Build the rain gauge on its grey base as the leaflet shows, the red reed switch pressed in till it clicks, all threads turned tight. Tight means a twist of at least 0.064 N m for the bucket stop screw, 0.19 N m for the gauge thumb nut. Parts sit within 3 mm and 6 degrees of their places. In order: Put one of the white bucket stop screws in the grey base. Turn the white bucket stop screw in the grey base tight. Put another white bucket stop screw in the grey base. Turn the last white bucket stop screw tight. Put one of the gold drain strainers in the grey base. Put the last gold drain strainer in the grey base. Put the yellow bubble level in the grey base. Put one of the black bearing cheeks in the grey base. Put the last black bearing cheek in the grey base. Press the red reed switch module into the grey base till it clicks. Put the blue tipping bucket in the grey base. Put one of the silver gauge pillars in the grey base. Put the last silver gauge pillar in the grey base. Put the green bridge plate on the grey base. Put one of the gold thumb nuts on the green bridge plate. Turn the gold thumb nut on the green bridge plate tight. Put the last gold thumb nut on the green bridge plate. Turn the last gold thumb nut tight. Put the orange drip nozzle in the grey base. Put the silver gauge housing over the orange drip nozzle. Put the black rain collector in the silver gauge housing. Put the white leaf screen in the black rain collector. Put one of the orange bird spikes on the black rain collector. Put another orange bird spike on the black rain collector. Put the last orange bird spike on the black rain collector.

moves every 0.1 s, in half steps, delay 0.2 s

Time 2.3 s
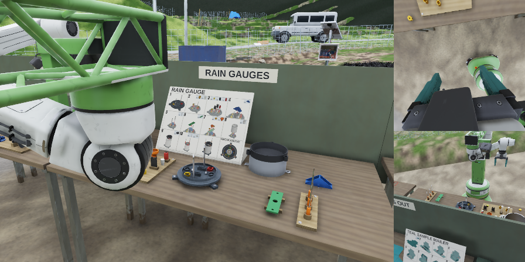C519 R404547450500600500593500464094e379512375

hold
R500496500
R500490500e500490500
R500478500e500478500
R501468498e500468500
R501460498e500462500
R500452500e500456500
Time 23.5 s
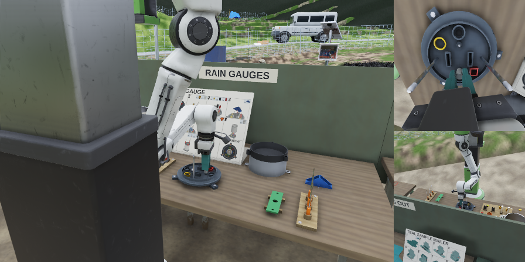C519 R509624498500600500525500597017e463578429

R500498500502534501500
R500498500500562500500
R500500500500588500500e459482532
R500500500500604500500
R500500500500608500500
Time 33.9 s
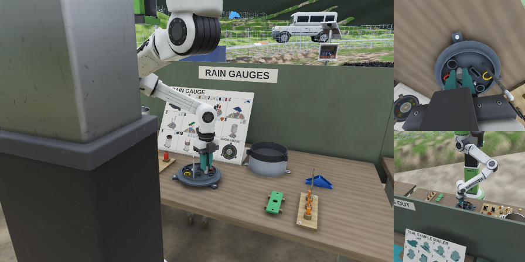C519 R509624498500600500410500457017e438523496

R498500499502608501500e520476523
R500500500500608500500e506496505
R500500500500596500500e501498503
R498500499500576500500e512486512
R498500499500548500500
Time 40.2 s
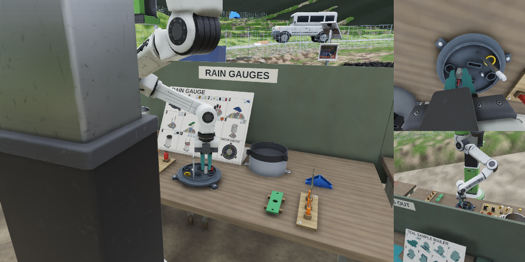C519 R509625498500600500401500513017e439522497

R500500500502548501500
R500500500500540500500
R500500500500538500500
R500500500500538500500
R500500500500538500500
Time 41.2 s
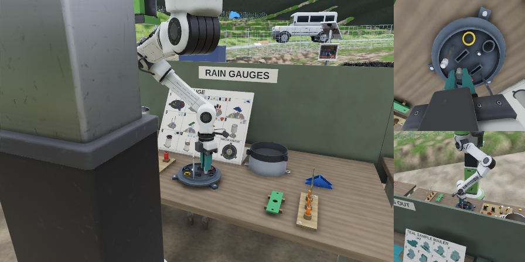C519 R509625498500600500447500585017e451508511

R500498500500518500500e506494505
R500498500500514500500
hold
hold
R498500499500500500510
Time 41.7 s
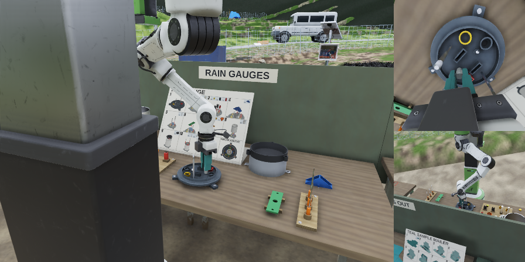C519 R509625498500600500455500589017e452508511

R498500499500500500509
hold
hold
R500496500
R500484500
R500472500
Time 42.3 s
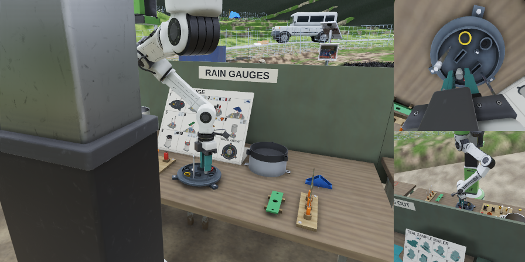C519 R509625498500600500455500590026e452508511

R500478500e470508479
Re452540460
Re448560447
Re451562444
Re456562442
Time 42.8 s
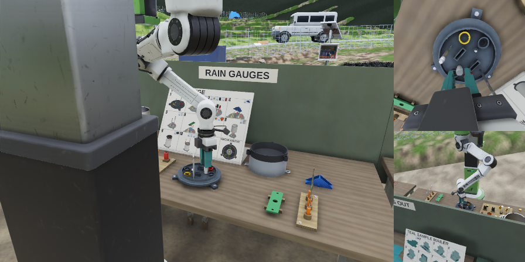C519 R509621498500600500455500590026e446509507

Re464564439
Re469566435
R496492503500494500506e474548446
R488480508500486500500e478512468
R477478516502476501500e478494476
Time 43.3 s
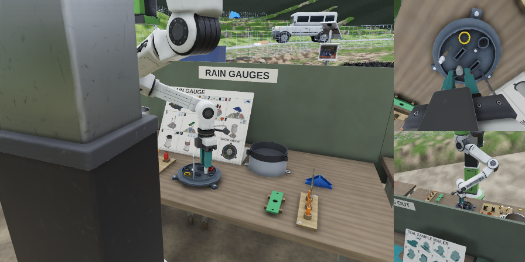C519 R509621498500600500456500590026e435526491

R468486522502464501500e474496470
R455496530500450500500e471504458
R444500536500438500500e468506450
R437500541500432500500e470508446
R436500543500430500500e473512448
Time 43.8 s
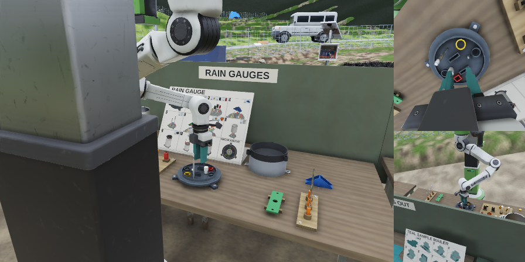C519 R502617503500600500432500574032e428527482

R433500544500428500500
R433500544500426500500
R433500544500426500500e493526453
R433500544500428500500e499532455
R433500544500428500500
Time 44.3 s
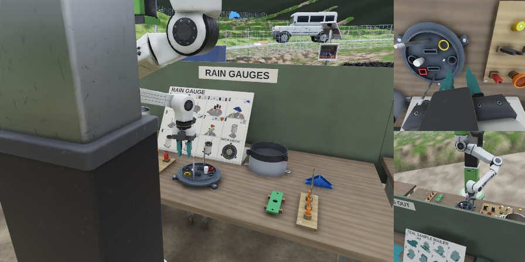C519 R484617515500600500401500516032e422530468

R433500544501428503500
R433500544501428503500
R433500544500428500500
R433500544500426500500
R433500544502426501500
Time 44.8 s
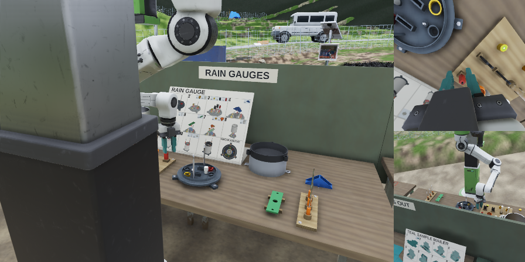C519 R466617527500600500413500450032e422536460

R435500545502428501500
R435500545500428500500
R436498543499430502500
R439498540499432502500
R446500536502438501500
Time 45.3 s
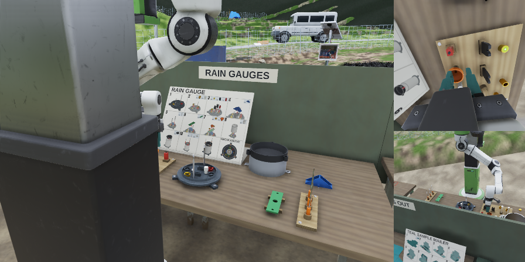C519 R448617539501600500466500406032e424540461

R453500529502450501500
R464504521499464502500
R477510516499476502500
R489518510502486501500
R496524503502494501500
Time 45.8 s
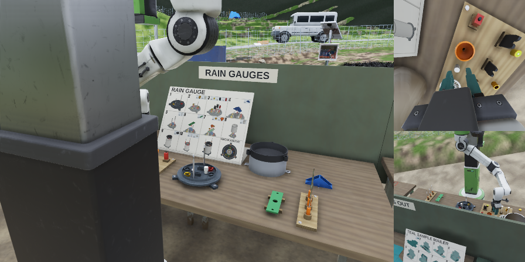C519 R434618547500600499516499401032e427540467

R500522500
R500512500
hold
R500500500
hold
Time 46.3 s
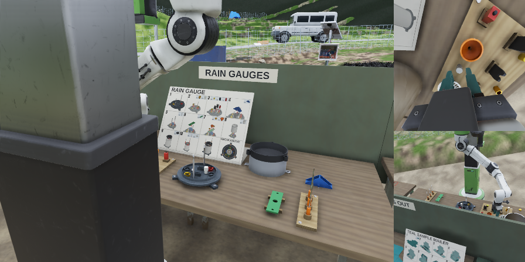C519 R433623549500600500523500403032e429542469

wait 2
R500512500
R498524499e506502507
R500528500
R500524500500500500482
R500514500
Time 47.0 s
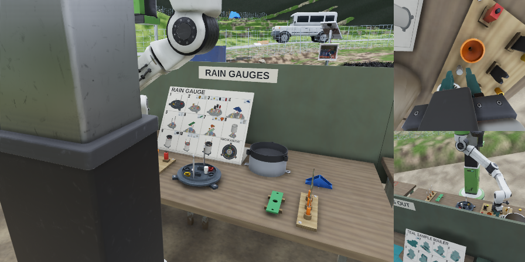C519 R433625549500600500523500403032e430543469

R500504500
hold
hold
hold
R501496498
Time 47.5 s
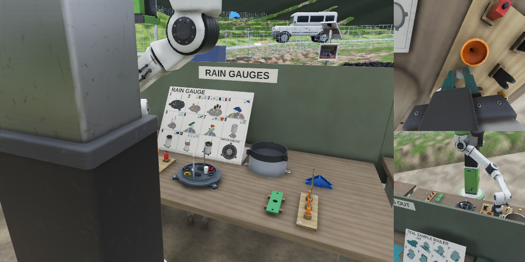C519 R432629549500600500523500403021e431544470

R500484500
R500466500500500500495
R503448499500498500500
R504440497500494500500
R511450492500486500500
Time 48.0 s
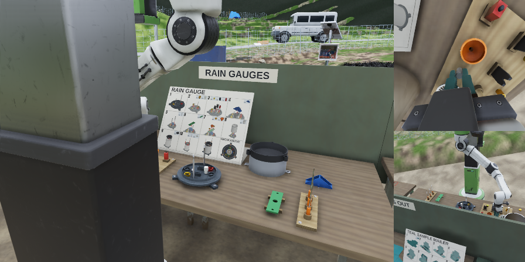C519 R432625549500600500523500403017e430543469

R520470485500474500500
R530486479498460499500
R539496472498448499500e500518476
R549500466500438500500e504526469
R553500461500430500500e510534465
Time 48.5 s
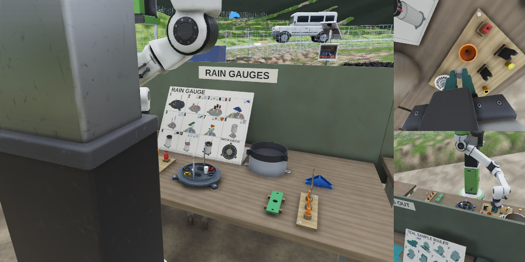C519 R437615546500600500542500409017e427542465

R556500460500424500500
R556500460500424500500
R556498460498424499500
R556500460498424499500
R558500461500424500500
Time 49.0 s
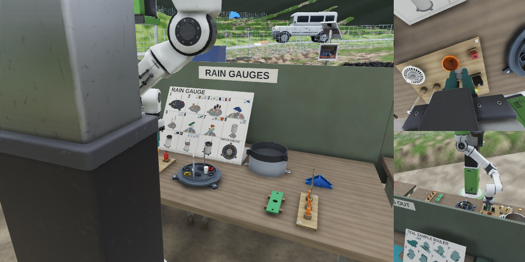C519 R451615535500600500588501453016e430551455

R558500461500424500500
R556500460498424499500e548546467
R556500460498424499500e553546467
R556500460500424500500e560546466
R558500461500424500500e539530472
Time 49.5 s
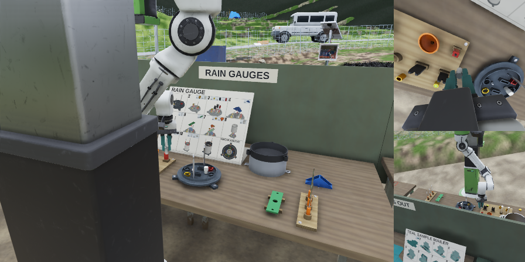C519 R466615525500600500598500522016e442565446

R558498461500424500500e506504483
R556500460498424499500e498500486
R554500459498424499500e502502486
R555500462498428499500e505504489
R547500465498436499500e516510485
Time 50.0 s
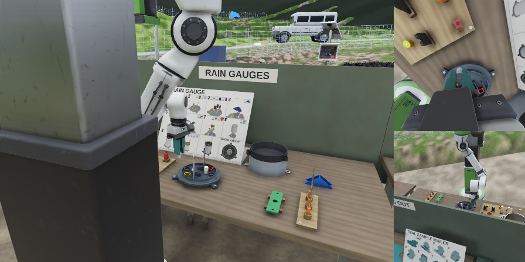C519 R482615514500600501560500580016e449571438

R539500472500446500500
R529500480500460500500
R520504485500474500500
R511514492500486500500
R504524497500494500500
